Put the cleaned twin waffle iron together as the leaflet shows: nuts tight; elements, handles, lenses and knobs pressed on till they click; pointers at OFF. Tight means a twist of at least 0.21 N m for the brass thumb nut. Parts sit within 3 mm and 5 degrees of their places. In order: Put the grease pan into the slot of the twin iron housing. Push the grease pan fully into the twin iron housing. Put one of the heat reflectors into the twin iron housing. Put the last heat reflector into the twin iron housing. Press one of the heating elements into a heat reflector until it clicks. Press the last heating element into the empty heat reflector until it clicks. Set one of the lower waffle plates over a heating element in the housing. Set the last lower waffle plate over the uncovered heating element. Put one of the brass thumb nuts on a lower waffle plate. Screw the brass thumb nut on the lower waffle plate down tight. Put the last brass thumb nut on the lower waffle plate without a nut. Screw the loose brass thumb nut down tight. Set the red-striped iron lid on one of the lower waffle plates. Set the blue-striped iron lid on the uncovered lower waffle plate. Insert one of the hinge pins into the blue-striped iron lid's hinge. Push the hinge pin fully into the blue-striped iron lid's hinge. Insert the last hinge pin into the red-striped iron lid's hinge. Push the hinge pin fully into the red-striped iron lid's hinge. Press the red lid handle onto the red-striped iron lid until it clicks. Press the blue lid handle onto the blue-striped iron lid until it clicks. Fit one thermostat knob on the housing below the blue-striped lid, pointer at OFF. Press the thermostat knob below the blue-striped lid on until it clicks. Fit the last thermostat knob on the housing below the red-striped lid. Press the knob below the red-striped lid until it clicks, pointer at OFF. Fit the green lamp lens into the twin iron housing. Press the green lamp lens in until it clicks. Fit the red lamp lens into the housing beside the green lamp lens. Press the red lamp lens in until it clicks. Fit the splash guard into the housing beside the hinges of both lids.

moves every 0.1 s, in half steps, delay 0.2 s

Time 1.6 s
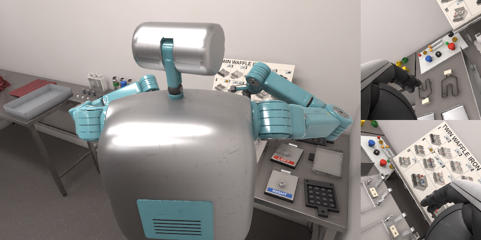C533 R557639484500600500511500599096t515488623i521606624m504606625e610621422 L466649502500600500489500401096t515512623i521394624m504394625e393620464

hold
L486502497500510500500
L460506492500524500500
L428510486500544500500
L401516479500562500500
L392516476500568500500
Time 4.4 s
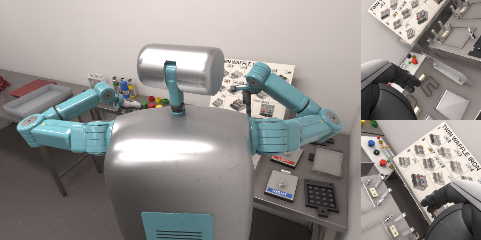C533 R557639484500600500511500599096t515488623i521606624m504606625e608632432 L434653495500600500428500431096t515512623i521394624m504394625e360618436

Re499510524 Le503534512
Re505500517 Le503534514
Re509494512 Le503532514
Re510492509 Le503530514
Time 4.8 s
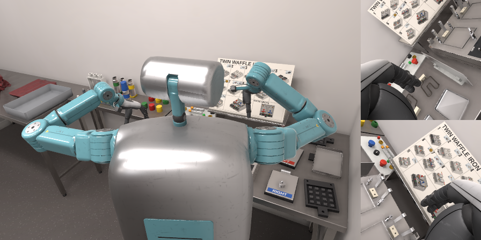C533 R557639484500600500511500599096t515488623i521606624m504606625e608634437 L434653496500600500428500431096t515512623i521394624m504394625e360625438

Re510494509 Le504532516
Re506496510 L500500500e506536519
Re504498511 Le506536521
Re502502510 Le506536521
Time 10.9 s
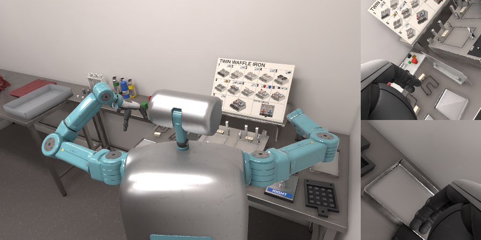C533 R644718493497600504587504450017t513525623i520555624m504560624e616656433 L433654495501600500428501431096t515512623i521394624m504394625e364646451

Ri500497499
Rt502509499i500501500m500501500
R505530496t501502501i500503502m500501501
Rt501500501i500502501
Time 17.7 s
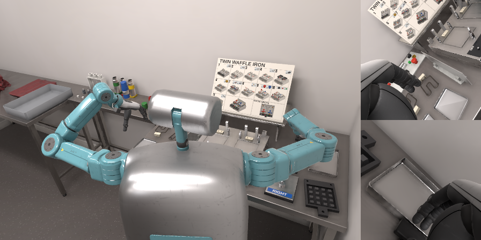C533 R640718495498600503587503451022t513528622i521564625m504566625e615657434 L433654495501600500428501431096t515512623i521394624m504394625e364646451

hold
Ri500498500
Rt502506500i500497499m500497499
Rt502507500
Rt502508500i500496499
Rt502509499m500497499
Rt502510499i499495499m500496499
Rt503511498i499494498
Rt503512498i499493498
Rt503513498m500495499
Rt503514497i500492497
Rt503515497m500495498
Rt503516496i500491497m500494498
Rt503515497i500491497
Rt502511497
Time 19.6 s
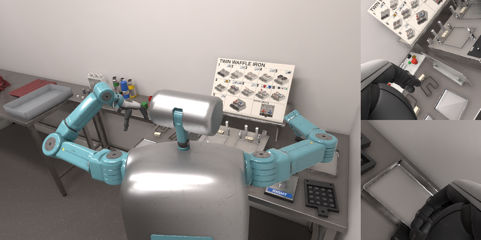C533 R643719493502600501587499450000t516543619i521553620m504558623e615658434 L434654495500600500428500431096t515512623i521394624m504394625e364646451

hold
hold
R503504503500500500500
hold
Rt501505499i500496500m500497500
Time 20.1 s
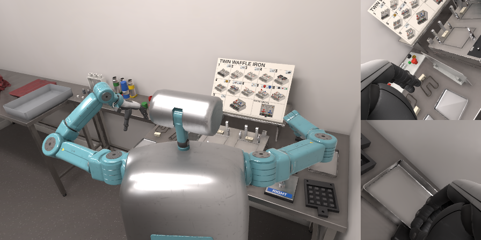C533 R643719494502600501587499450000t516543619i521554621m504558623e615658434 L434654495500600500428500431096t515512623i521394624m504394625e364646451

Rt501506499i500495500m500496500
Rt501507498
Rt501508498i499495499
Rt501504499i499495499m500497500
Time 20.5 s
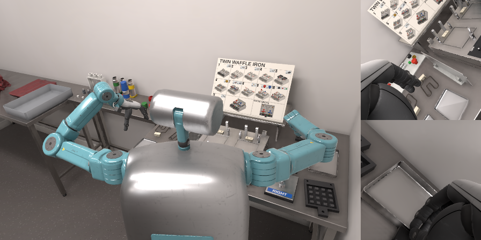C533 R643719494502600501587498450000t516543620i521553623m504555623e615658434 L434653495500600500428500431096t515512623i521394624m504394625e364646451

R500500500500500500500t500499501i500498500m500499501
Rt500495502i500501501m500500501
Ri500501501
Rt500498501i500500501
R500500500i500499500m500499500
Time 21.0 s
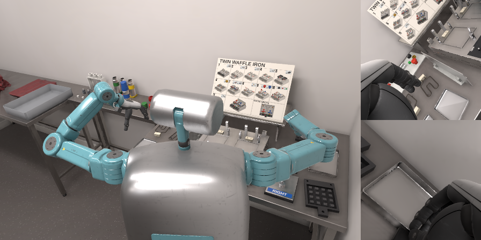C533 R643718494503600501587498450000t515540622i521553624m504555624e615657434 L434654495500600500428500431096t515512623i521394624m504394625e364646451

Rt500500501
Ri500501500m500501500
Rt500501500i500499500m500499500
Rt500501499
Rt500498500i500502500m500502500
Rt500490501i500511501m500510501
Rt500484502i500517501m500515501
Rt500484502i500515501m500513501
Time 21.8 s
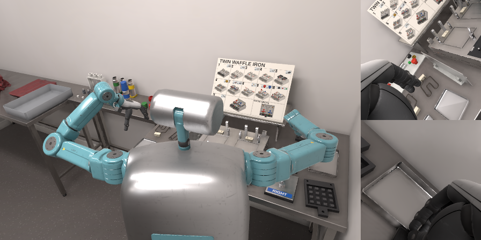C533 R643718494502600501587498450003t515538623i521555624m504557624e615657434 L434654495500600500428500431096t515512623i521394624m504394625e364646451

Rt500486501
Rt500489500
Rt500491500
R498504501
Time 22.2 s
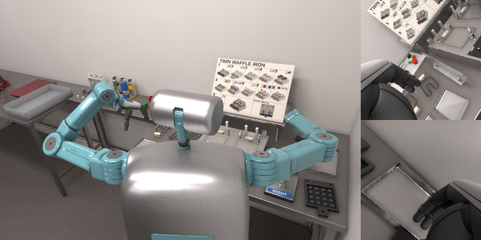C533 R643718494502600501587499450031t516524624i521570625m504570625e616657434 L434654495500600500428500431096t515512623i521394624m504394625e364646451

R494508500495498504500t499494501
R487512501496496506500
R487498501t498495501
R494476500t498497501
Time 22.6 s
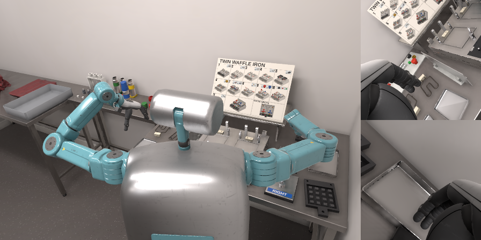C533 R642719494500600500587500451035t516521624i521570625m504570625e615658435 L434654495500600500428500431096t515512623i521394624m504394625e364646451

R498464501
R500468500t500504500
R500482500t501505500
Rt501505499
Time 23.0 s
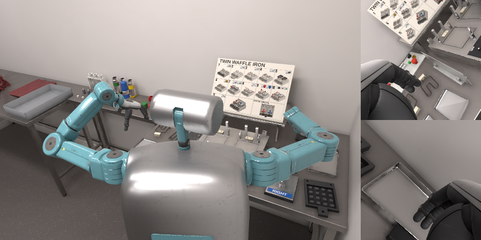C533 R641713494500600500587500451037t514518625i521570625m504570625e616656434 L434654495500600500428500431096t515512623i521394624m504394625e364646451

hold
hold
R500518500500502500500
R498536501
R498540501
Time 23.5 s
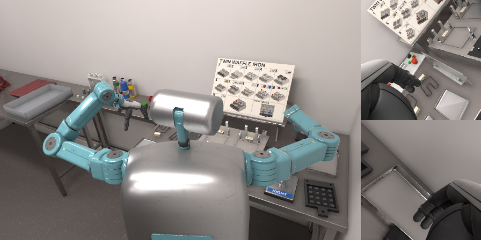C533 R641713494500600500587500451032t515523624i521570625m504570625e616656434 L434654495500600500428500431096t515512623i521394624m504394625e364646451

R500532500
R505524496500502500500
R507518495
hold
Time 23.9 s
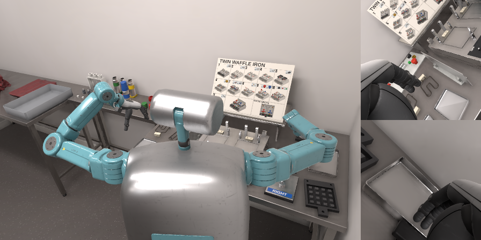C533 R641720494500600500587500450032t515523624i521570625m504570625e615659435 L434654495500600500428500431096t515512623i521394624m504394625e364646451

R502510499m500501500
Rt500499500i500496500m500495500
Ri500491500
Ri500497500
Ri500496500m500495500
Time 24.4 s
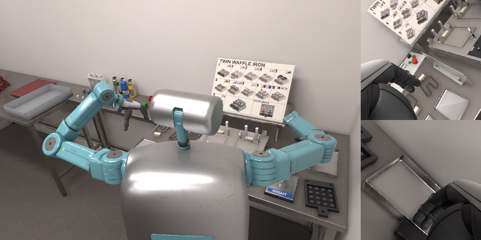C533 R642721493501600500586499450032t515521624i521568625m504568625e615659435 L434654495500600500428500431096t515512623i521394624m504394625e364646451

R498510501m500498500
Rt501509499i500494499m500499499
Rt501517497i500490497m500498498
Rt502523495i500486496m501496498
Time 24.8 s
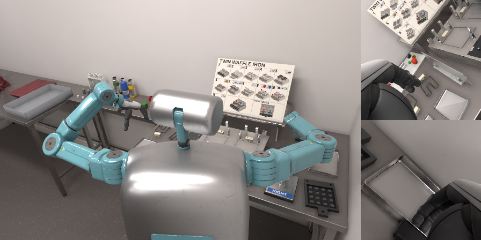C533 R642721493501600500586499449030t515519624i521566625m504563625e615659435 L434654495500600500428500431096t515512623i521394624m504394625e364646451

hold
Rt502520495i500490497m500495499
hold
Ri499490497
hold
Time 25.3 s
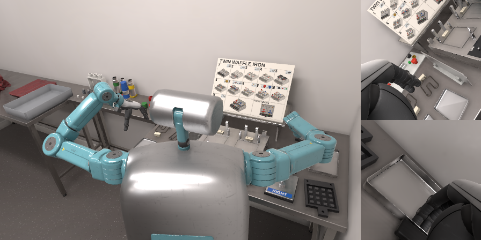C533 R642721493500600500587500450022t515524624i521560624m504561624e615659435 L434654495500600500428500431096t515512623i521394624m504394625e364646451

hold
R501490497
R499470498498498501500
R494442500500496500500
R485422500499492498500t502518495i500488496m501493497
R466412501499484498500e512464487
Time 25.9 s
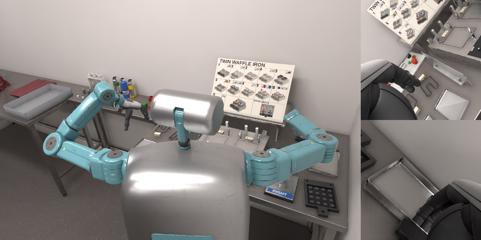C533 R641715493500600499587500451022t515526624i521562625m504563625e616657433 L434654496500600500428500431096t515512623i521394624m504394625e364646451

R449408503499476498500e511462485
R434414502497468499500
R423426502497462499500
R415440504499458498500e503470497
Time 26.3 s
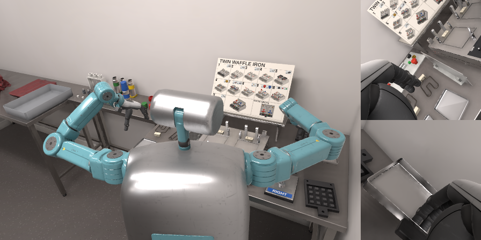C533 R631696493501600499594499467022t515526624i521562625m504563625e618650430 L434654496500600500428500431096t515512623i521394624m504394625e364646451

R413450504499456498500e500462500
R413458502497456499500e499468503
R411464503500456500500e494472511
R412472505500456500500e494470511
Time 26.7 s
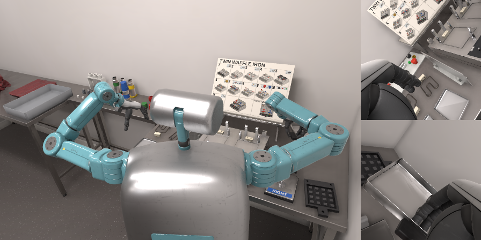C533 R613685494503600500600497499022t515526624i521562625m504563625e619643430 L434654495500600500428500431096t515512623i521394624m504394625e364646451

R412474505499458498500e491460514
R411478503499458498500e488460518
R413482502499456498500e486464519
R413488502500456500500e484476524
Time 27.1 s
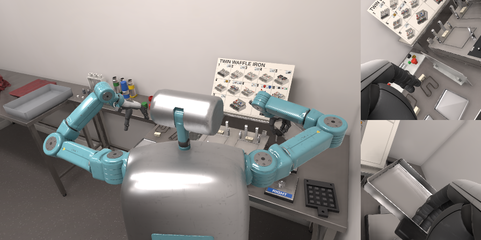C533 R594679495504600501595496530022t515526624i521562625m504563625e617636433 L434654496500600500428500431096t515512623i521394624m504394625e364646451

R413488502502456499500e484484526
R413492504502456499500e481490529
R413492504502458499500e480488530
R421498501502462499500e480490530
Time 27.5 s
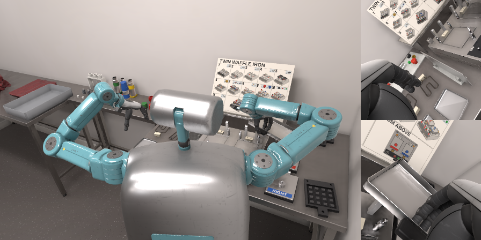C533 R575677496505600503580495560022t516526624i521562625m504563625e613632438 L434654496500600500428500431096t515512623i521394624m504394625e364646451

R432500501502466499500
R453504501500476500500
R473506502500486500500
R487504501
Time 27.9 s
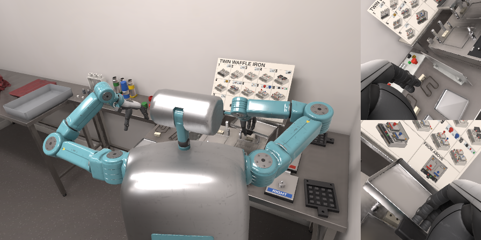C533 R561677496504600504563494578022t516526624i522562625m504563625e609630444 L434654496500600500428500431096t515512623i521394624m504394625e364646451

hold
hold
hold
B498502498
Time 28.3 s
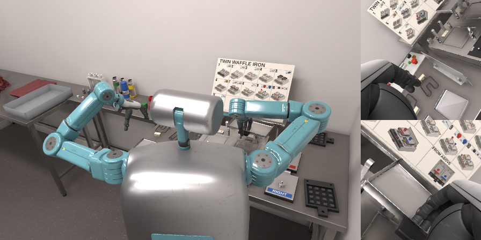C533 R559678497504600504561494579022t516526624i522562625m504563625e608631444 L434654496500600500428500431096t515512623i521394624m504394625e364646451

B492508492
B484516484
B475524476
Rt502516496i499487495m500492496 B468531469
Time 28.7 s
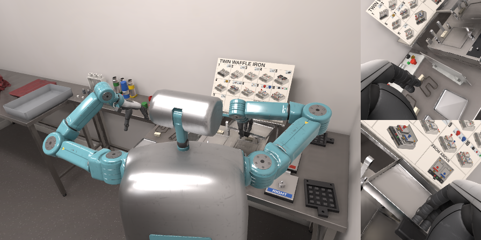C533 R558678492504600504563495578022t516526624i522562625m504563625e606631438 L433654494500600500426500433096t515512623i521394624m504394625e362646451

B463537464
B460541459
R498498501501498497500 B457544457
B456545456
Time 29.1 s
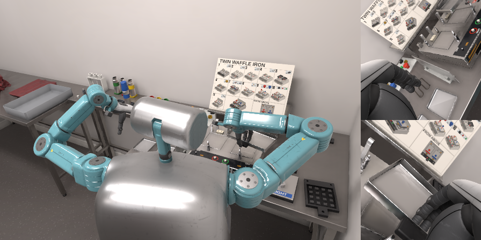C533 R551678470504600504571494570022t516525624i521562625m504562625e593631411 L427654485500600500419500441096t515512623i521394624m504394625e351646451

B457544456
R500498500 B460541459
B464537463
B469531469
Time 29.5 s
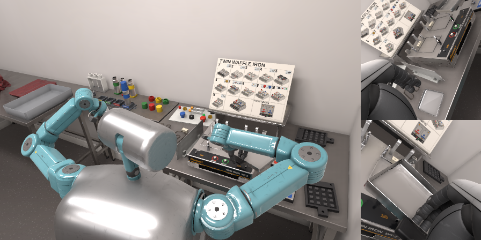C533 R539678444506600503579493561022t516525624i521562625m504562625e573631380 L418654476500600500412500453096t515512623i521394624m504394625e339646452

B475524475
B482517483
B491509491
hold
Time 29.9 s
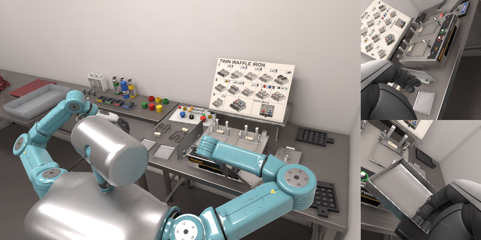C533 R530678429506600503584493554022t516525624i521562625m504562625e559631363 L412654471500600500408500460096t515512623i521394624m504394625e331646454

hold
hold
hold
hold
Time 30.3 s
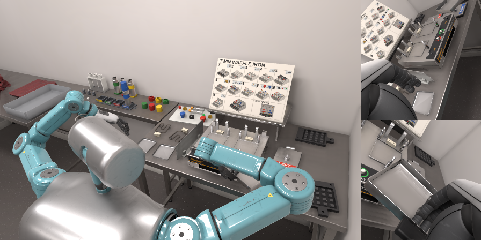C533 R530678429506600503584494554022t516525624i521562625m504562625e558631363 L413654472500600500408500461096t515512623i521394624m504394625e331646454

hold
hold
R485510506500492500500
R467524513502482499500
R451540522502472499500
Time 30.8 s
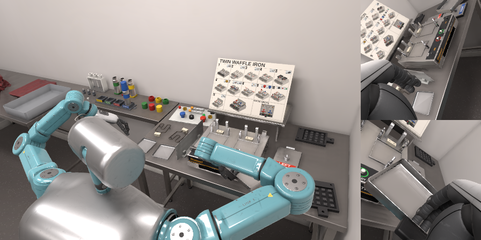C533 R530678429506600503584494554022t516525624i521562625m504562625e558631363 L412654471500600500408500461096t515512623i521394624m504394625e331646454

R440554528502466499500
R435566530502462499500
R434576528502462499500t500517496e487534542
R441584526502466499500e484538541
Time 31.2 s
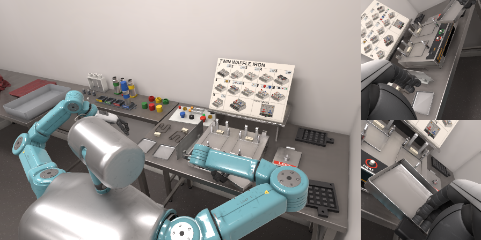C533 R519688434505600504570493571022t516525624i521562625m504562624e556636371 L412654471500600500408500461096t515512623i521394624m504394625e331646454

R452588521502472499500e487546533
R469580514503482501500e489546522
R483568507503490501500e494538511
R494546500
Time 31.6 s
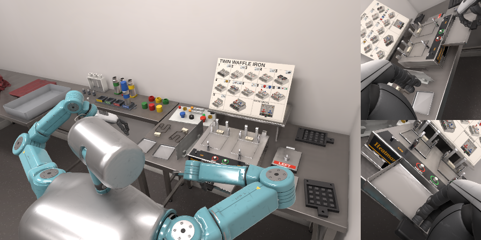C533 R507707440505600506552493585022t515525624i521562625m504562624e553646378 L412654471500600500408500461096t515512623i521394624m504394625e331646454

R500528500
hold
R500502500
hold
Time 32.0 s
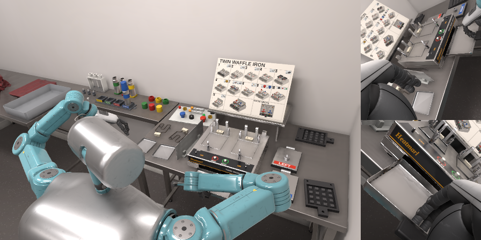C533 R506716440504600507549492587022t515525624i521562625m504562624e552650379 L412654471500600500408500461096t515512623i521394624m504394625e331646454

hold
R501498502
R504496505502500499500
R506496509
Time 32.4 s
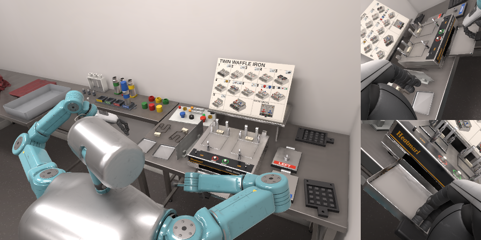C533 R506716440504600507550492587022t515525624i521562625m504562624e552650379 L412654471500600500408500461096t515512623i521394624m504394625e331646454

R506498509503500501500
R506498509
R506498509
R504498509502500499500
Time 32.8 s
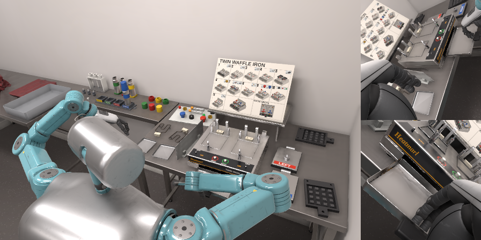C533 R507716442503600508550492586022t515525624i521562625m504562624e553650378 L412654471500600500408500461096t515512623i521394624m504394625e331646454

R504498509
R506498509
R506498509
R506498509
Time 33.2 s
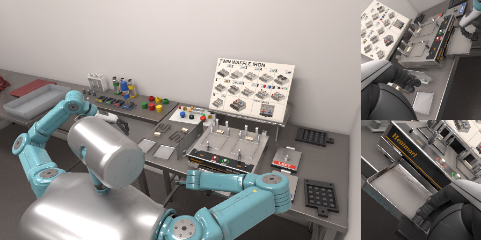C533 R508715444503600508550491586022t515525624i521562625m504562624e553650379 L412654471500600500408500461096t515512623i521394624m504394625e331646454

R504500509
R503500507
hold
hold
